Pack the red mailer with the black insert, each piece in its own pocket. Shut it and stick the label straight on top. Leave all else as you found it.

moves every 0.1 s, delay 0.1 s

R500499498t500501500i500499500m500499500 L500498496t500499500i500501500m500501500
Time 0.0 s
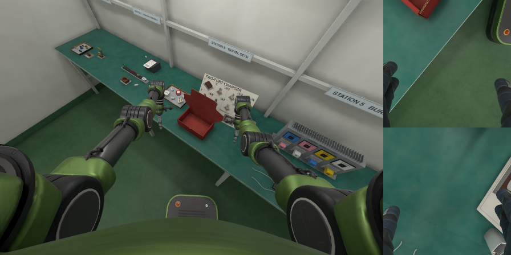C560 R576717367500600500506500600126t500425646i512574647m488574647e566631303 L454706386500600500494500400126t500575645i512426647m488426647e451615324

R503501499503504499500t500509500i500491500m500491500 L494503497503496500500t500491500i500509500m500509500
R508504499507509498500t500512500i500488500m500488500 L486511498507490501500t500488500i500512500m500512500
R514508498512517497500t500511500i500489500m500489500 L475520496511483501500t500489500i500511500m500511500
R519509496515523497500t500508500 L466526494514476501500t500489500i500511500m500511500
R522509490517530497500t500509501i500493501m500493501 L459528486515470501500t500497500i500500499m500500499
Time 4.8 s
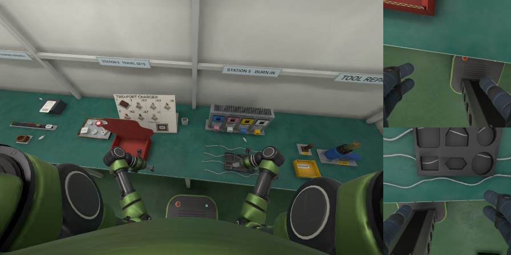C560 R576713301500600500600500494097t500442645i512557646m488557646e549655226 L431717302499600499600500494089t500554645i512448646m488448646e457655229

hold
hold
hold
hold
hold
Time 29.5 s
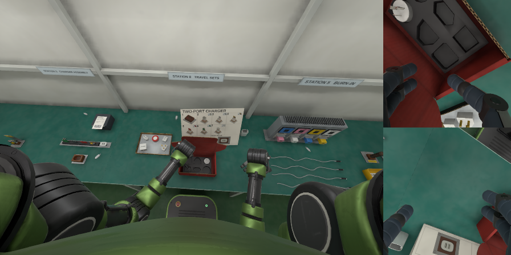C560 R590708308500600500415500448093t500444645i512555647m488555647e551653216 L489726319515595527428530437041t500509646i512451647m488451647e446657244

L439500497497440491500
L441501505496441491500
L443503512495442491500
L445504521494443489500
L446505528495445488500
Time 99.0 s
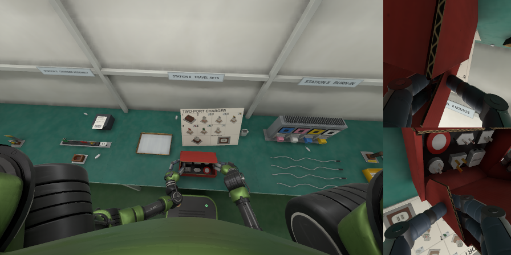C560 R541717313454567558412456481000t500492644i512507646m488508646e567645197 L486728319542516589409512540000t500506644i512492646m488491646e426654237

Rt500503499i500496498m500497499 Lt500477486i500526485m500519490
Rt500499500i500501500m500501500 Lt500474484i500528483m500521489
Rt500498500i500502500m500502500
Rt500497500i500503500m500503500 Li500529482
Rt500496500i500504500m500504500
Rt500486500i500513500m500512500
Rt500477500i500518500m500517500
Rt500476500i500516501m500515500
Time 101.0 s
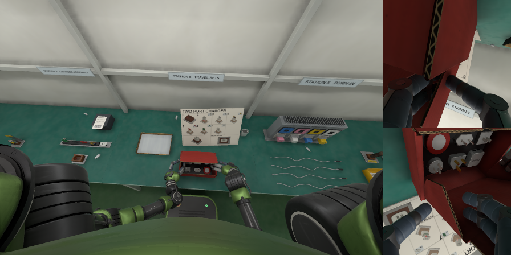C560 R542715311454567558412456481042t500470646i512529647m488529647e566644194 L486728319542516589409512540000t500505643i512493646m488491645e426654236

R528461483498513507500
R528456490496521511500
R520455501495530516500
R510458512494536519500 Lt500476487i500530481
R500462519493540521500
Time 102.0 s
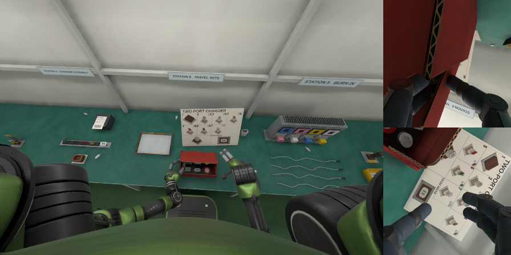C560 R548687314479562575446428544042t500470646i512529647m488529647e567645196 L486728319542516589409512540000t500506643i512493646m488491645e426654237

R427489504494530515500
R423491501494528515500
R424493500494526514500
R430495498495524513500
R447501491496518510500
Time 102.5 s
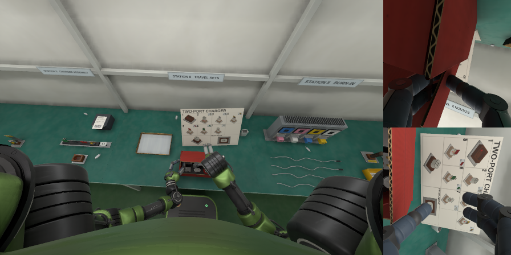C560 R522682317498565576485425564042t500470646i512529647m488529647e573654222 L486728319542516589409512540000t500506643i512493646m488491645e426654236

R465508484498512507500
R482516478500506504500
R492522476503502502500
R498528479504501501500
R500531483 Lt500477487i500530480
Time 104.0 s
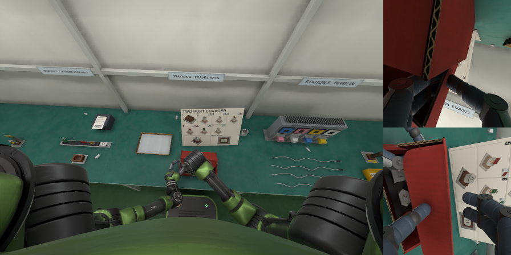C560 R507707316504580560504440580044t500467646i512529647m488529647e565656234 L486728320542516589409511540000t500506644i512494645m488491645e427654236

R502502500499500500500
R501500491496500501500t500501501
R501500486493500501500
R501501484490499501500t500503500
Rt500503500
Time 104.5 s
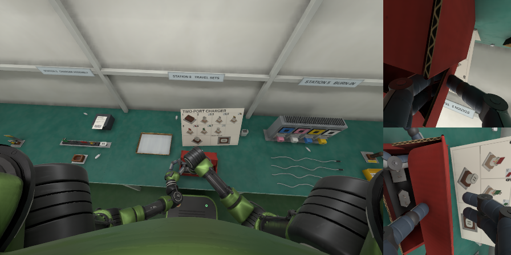C560 R507708316503583556505444582045t500466646i512529647m488529647e564656235 L486728320542516589409512540000t500506644i512494645m488491645e427654236

R501501494495500500500
Rt500502500
R501500499499500500500t500501499
hold
hold
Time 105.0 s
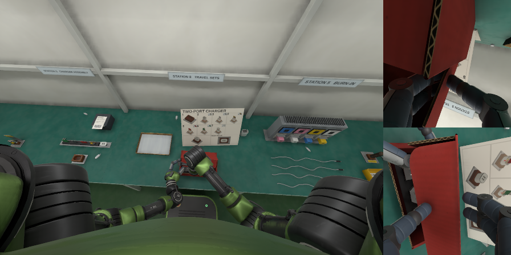C560 R507709313503587550505450586042t500470646i512529647m488529647e563657235 L486728320542516589409512540000t500506644i512494645m488491645e427654236

hold
Rt500505500i500496500m500496500 Lt500483491i500522486m500515492
R501500501t500508499i500494499m500494499 Lt500495498i500507497m500505498
R502499502500501500500t500520494i500484496m500485496 Lt500501500i500499500m500499500
R502499503t500525491i500481494m500481494 Lt500502500i500498500m500498500
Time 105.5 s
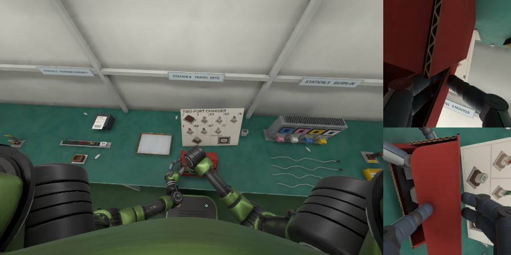C560 R507709313503587550505450587036t500473645i512526646m488525646e563657235 L486728320542516589409512540000t500507644i512493646m488491646e427654236

R502499503t500518493i500485495m500485495 Lt500503500i500497500m500497500
R502499502t500508499i500489498m500490498 L501499499t500504500i500495500m500496500
R502499501501501500500t500500502i500494499m500494499 L499498491t500512501i500490500m500489500
Rt500497503i500497500m500498500 L496497481t500512501m500487500
Rt500495503i500499500m500500501 L493497472t500508501i500493501m500487501
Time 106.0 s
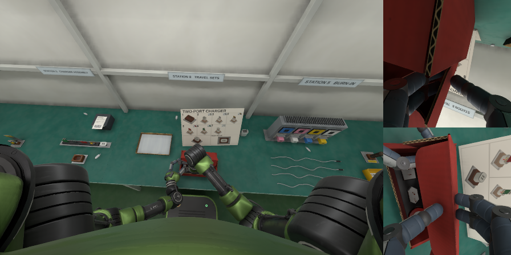C560 R508708314503587550506450587015t500486642i512517645m488517645e562657236 L486728318542516589409511540013t500516645i512485646m488485646e427654236

Rt500495502i500501500 L490496467m500490501
Rm500501500 L482494469501496501500m500493501
R501502500t500497501i500502501m500502501 L474492475503490502500m500502500
R501506496505500500500t500497501 L464490482505484503500m500506500
R500511491510500499500 L459488488506480503500
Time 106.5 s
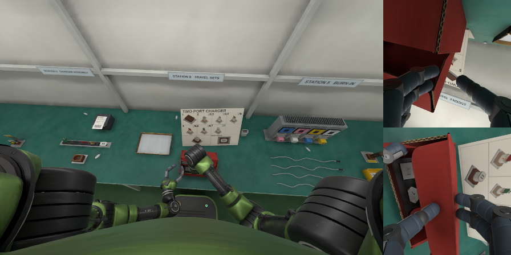C560 R508708314504586550506450586021t500481644i512519646m488519646e562657236 L479726308537515592407510535026t500521645i512481647m488475647e419652243

R500515486515500499500m500501500 L460488492506480503500m500508499
R500517484517499499500t500498501 L468490495505483503500m500503500
R500519484518499499500 L479493497503488502500
R500520485518499499500
R500521486518500500500
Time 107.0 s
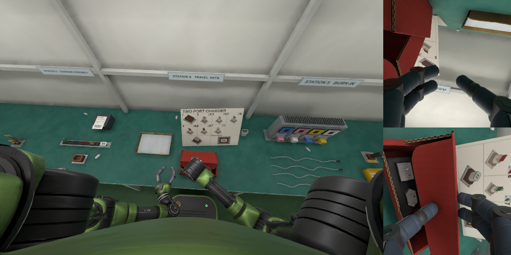C560 R508712310505577564505436577025t500479645i512521647m488521647e570656231 L466722305516510598401505516024t500521645i512481647m488480647e417652247

R500521487518500500500i500500499
R500521489518500500500
R500522489517499499500
R500522490517499499500t500499500i500499500
R500521492516499499500
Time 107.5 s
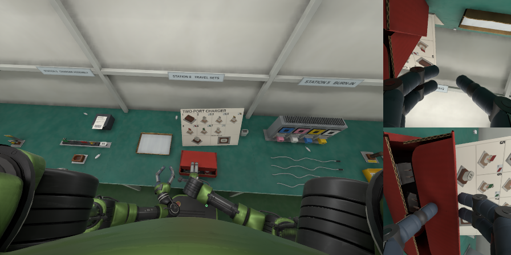C560 R507720306506558581504418558027t500478645i512522646m488522647e578654230 L465722305513510599401505513024t500521645i512481647m488480647e418652247

R501516494512499500500m500499500
hold
hold
hold
hold
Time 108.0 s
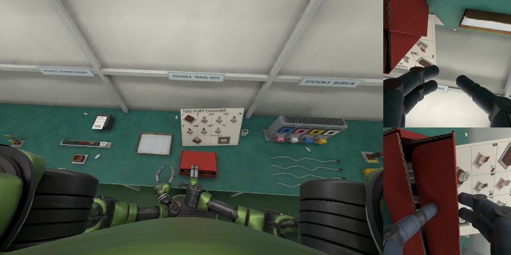C560 R507725304506547588503412547027t500478645i512522647m488522647e580654232 L465722305513510599401505513024t500521645i512481647m488480647e418652246

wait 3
L501500500
hold
hold
R502501499494501500500 L496500509499499496500t500499499i500502499m500502499
R502501497489501500500 L491499517497497492500t500494498i500506498m500506498
R502501496484501501500 L485498528495495487500t500498499i500502499m500503499
R502501496483501501500 L481497534494494484500t500493498i500506498m500506498
R502502496483501501500 L478496539494493482500t500502502i500498501m500498501
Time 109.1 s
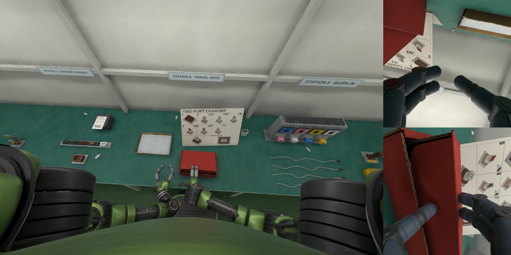C560 R507725303506555584504416554029t500477645i512523647m488523647e579654231 L463722309512512599401512510017t500518644i512484645m488484646e416651240

R502502496483501501500 L477495541493492481500t500499500i500501500m500501500
R502502496483500501500 L476494543493492481500t500503502i500496502m500497502
R501503495483500501500t500498500i500501499m500501499 L474494546492491479500t500502501m500498501
R500505495482500501500 L470494549492491477500i500498501
R500508495482500502500i500501499m500501499 L464494552491490475500
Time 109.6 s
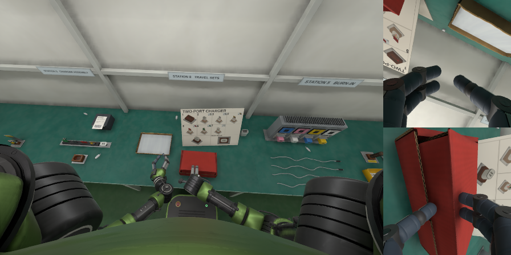C560 R508726301506572569505431572030t500477645i512524647m488524647e576654229 L454721326505520598407536497018t500518645i512483646m488483647e425650220

R500511495483500502500 L459494552491489473500
R500513495486500501500i500498500 L454494551491489473500
R499515496490500501500m500497499 L450494548491488472500
R500516496i500497500 L446495545491489473500
R500516497497500500500m500496499 L444496541491489473500
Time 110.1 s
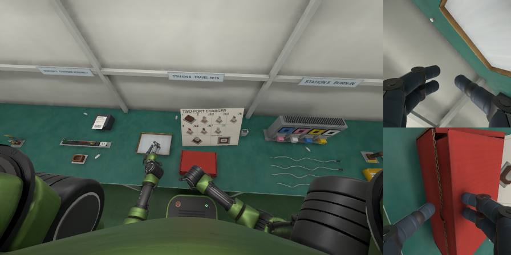C560 R507731299504585552506448585035t500475645i512527647m488527647e570655230 L439720345500532595427565478020t500519646i512482647m488482647e446653220

R500514498i500496500 L442497537491490473500
L440498533491490473500
R501499498i500496499m500497500 L439498530491490473500
R502487496i500495499 L438499528491490474500
R506476496499501501500i500496499 L438499526491490475500
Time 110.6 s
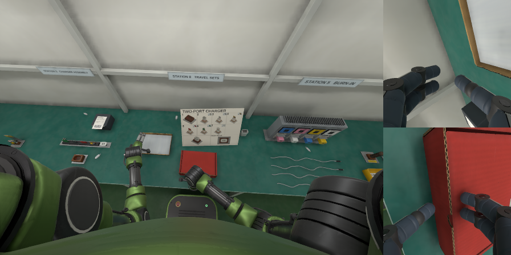C560 R507735298504586550506450586033t500475645i512525647m488524646e569656231 L416720360500544590459582460020t500519646i512482647m488482647e451656239

R509469497499503502500i500501500m500501500 L440499525491490476500
R515470502497511505500 L447499521492492479500
R521477509494522510500 L458499516494493483500
R526484517490531514500 L472499510496495488500
R531490521488537517500 L485499505
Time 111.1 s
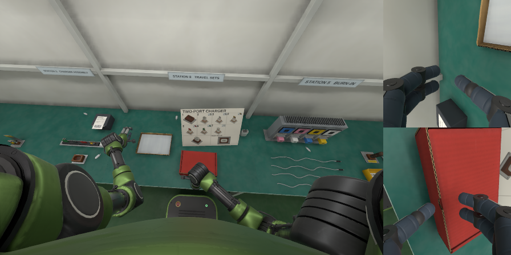C560 R512725298504588547517453587032t500475645i512524646m488524646e572655226 L394721370505553585490585448020t500519646i512482647m488482647e439655261

R533493524488540517500
R534494525488542515500
R534495526488543513500
R534495526488543512500
R534495526488543510500
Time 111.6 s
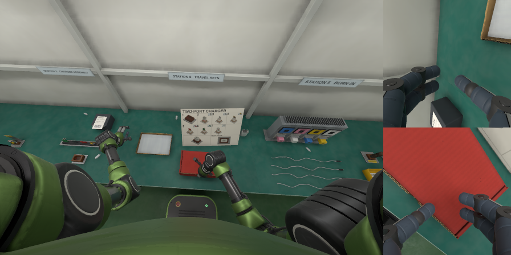C560 R524723307505596529568476569032t500475645i512524646m488524646e565655223 L390721371506554584497584446020t500519646i512482647m488482647e435654265

R534495526488544508500
R533495526488544506500
R532496525488543505500
R529496522490538504500
R523497517491530503500
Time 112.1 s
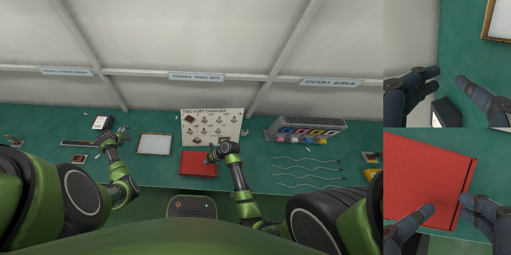C560 R537721317505599509598493521032t500475645i512524646m488524646e559656230 L390721371505554584497584446020t500519646i512482647m488482647e435654265

R516497511494521502500
R509498506
hold
hold
R501500499
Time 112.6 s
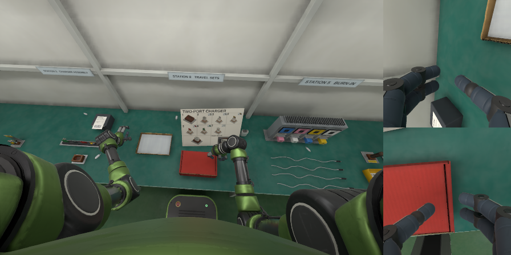C560 R543720321503600499600497493032t500475645i512524646m488524646e558657234 L390721371505554584497584446020t500519646i512482647m488482647e435654265

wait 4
L500498498
hold
hold
L501499499
hold
hold
B500503500
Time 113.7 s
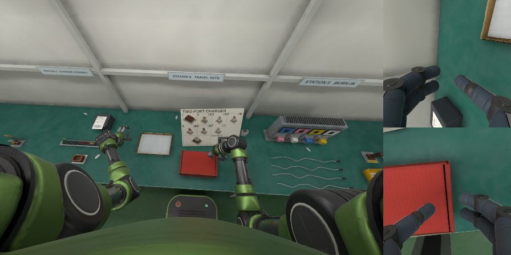C560 R543720321503600499600497493032t500475645i512524646m488524646e558657234 L390720371505554584497584446020t500519646i512482647m488482647e435654265

B500510500
B500521500
B500532500
B500542499
B500550499
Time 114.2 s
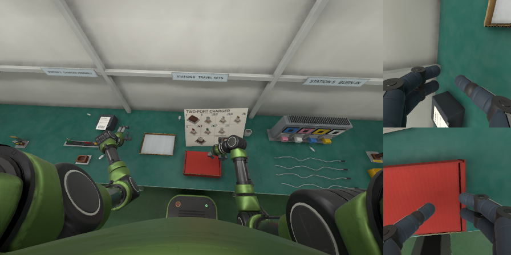C560 R541720321502600499600498493032t500475645i512524646m488524646e558657234 L389720371505554584496584446020t500519646i512482647m488482647e435654265

B500556499
B500559500
B500560500
B500558499
B501555499
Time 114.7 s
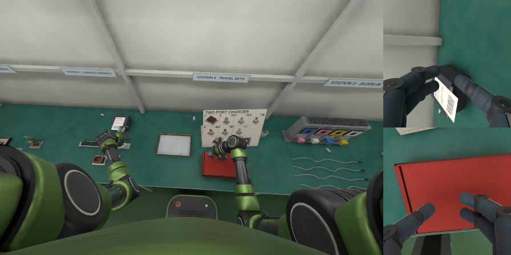C560 R543720321503600499600497493032t500475645i512524646m488524646e562657234 L390721371505554584497584446020t500519646i512482647m488482647e439654265

B501550499
B500543500
B500533500
B500523500
B500512500
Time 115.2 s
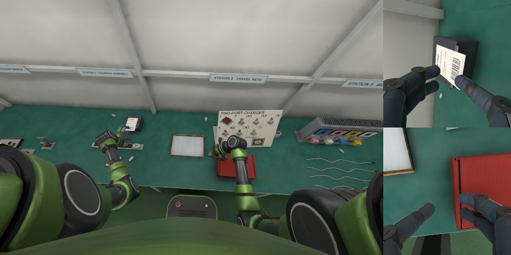C560 R544720321503600499600497493032t500475645i512524646m488524646e560657234 L391721371506555584497584446020t500519646i512482647m488482647e437654265

hold
hold
hold
hold
hold
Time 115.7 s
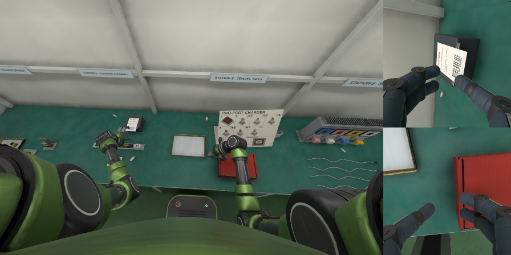C560 R542720321503600499600497493032t500475645i512524646m488524646e557657234 L390720371505555584496584446020t500519646i512482647m488482647e434654265

hold
hold
hold
hold
Rt500504500i500496500m500496500 L502508503
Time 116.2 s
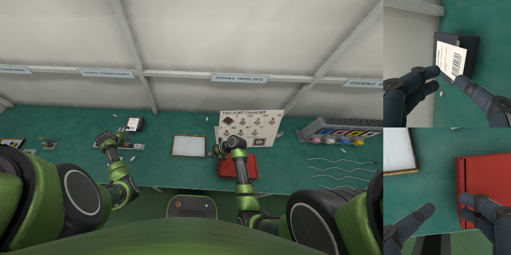C560 R543720321503600499600497493032t500475645i512524646m488524646e559657234 L390721371505554584497584446020t500519646i512482647m488482647e436654265

Rt500507498i500495499m500495499 L501517507
Rt500502500i500498500m500498500 L500525511
Rt500507498i500494499m500495499 L500526511
Rt500516494i500487496m500487496 L500519508
Rt500502500i500498500m500498500
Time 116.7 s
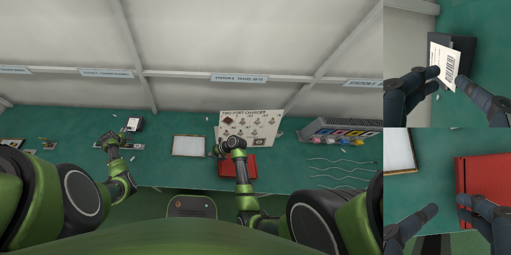C560 R543720321503600499600497493020t500481644i512519646m488519645e558657234 L390728374506554584497584446020t500519646i512482647m488482647e433653269

Rt500494503i500504502m500503502
hold
Ri500504501
hold
Lt500512500i500509500m500508500
Lt500513500i500522490m500522490
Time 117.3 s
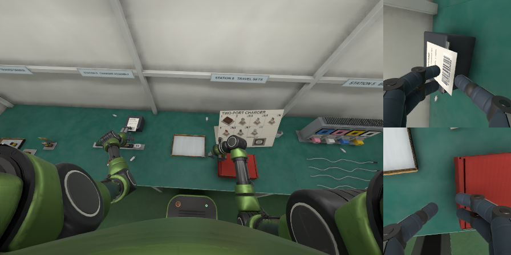C560 R543720321503600499600497493024t500479646i512520647m488519647e558657234 L390730375505554584497584446020t500519646i512482647m488482647e432652271

Lm500522490
hold
Li500506496m500507496
Li500503498
hold
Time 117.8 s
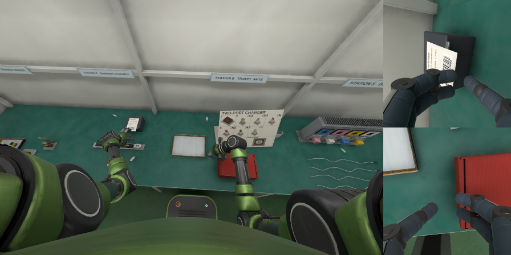C560 R543720321503600499600497493024t500479646i512520646m488520647e558657234 L390730375505554584497584446011t500532646i512504637m488504637e432652271

hold
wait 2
L500501504
L500503509
L500504514
L501505516
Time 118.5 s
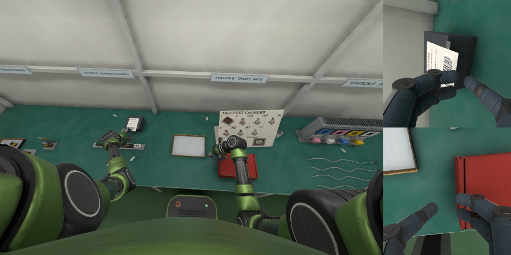C560 R543720321503600499600497493024t500479646i512520646m488520647e558657234 L390730377505554584497584446009t500532646i512505636m488506637e431652272

L501504516
L501503513
L501501509
hold
hold
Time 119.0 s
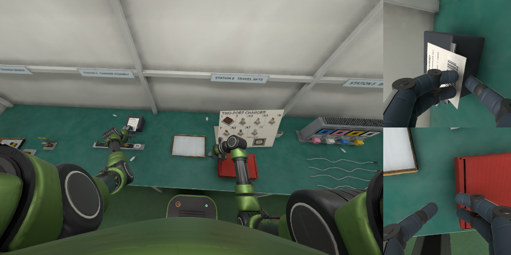C560 R543720321503600499600497493024t500479646i512520646m488520647e558657234 L390732382505554584497584446009t500532646i512505636m488506637e428649278

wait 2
Lt500498501
hold
Lt500498501
Lt500496501
Lt500496500
Lt500495500
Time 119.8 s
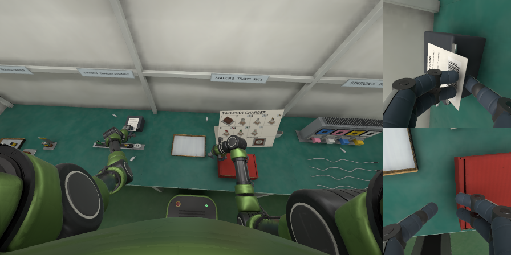C560 R543720321503600499600497493024t500479646i512520646m488520647e558657234 L390732383505554584497584446006t500529647i512505636m488506637e428649279

Lt500495500
Lt500495500
Lt500495500
Lt500495499
Lt500495499
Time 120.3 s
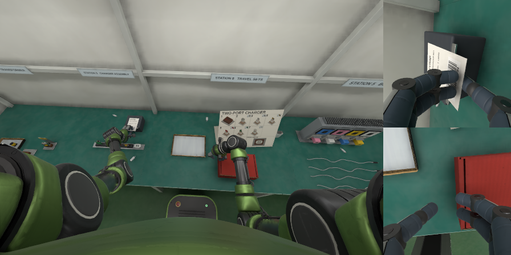C560 R543720321503600499600497493024t500479646i512520646m488520647e558657234 L390732383505554584497584446000t500521647i512505636m488506637e428649279

Lt500495499
Lt500495499m500500499
hold
L500498499t500495499
L500493499t500495499i500501500m500502499
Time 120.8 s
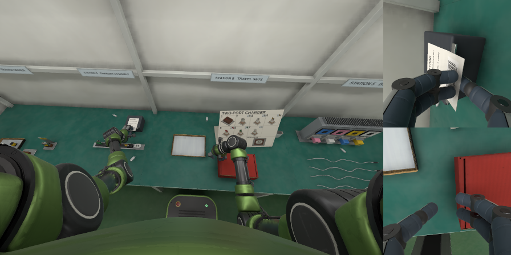C560 R543720321503600499600497493024t500479646i512520646m488520647e558657234 L390732383505554584497584446000t500518646i512505636m488505636e428649279

L500488499t500494498i500502499m500503498
L500482500500500501500t500494498i500503499
L501477501t500493498m500504498
L501473499
L501469497
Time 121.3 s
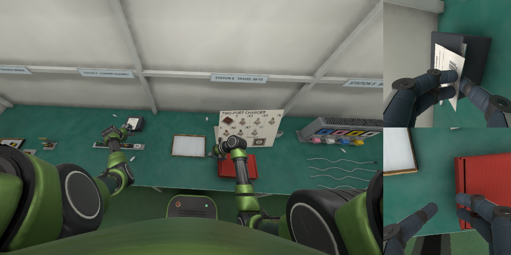C560 R543720321503600499600497493024t500479646i512520646m488520647e558657234 L390727383505555584496584445000t500517646i512505637m488505636e429650277

L500465492
L500461490
L500463488t500495498i500502498m500501499
L500468490t500493498m500502499
L500479492i500503498
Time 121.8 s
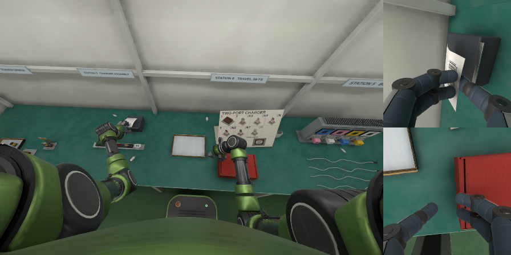C560 R543720321503600499600497493024t500479646i512520646m488520647e558657234 L390715381505555584496584445000t500517646i512505637m488505636e433652272

Lt500493497m500503498
Li500504497m500504497
hold
hold
hold
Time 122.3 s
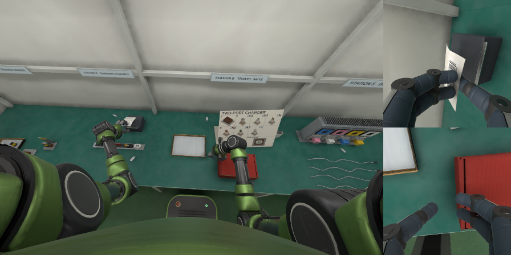C560 R543720321503600499600497493024t500479646i512520646m488520647e558657234 L390710379505555584496584445000t500516646i512504636m488505636e433653269

B500497500
B500488500
B500475500
B500462500
B500451500
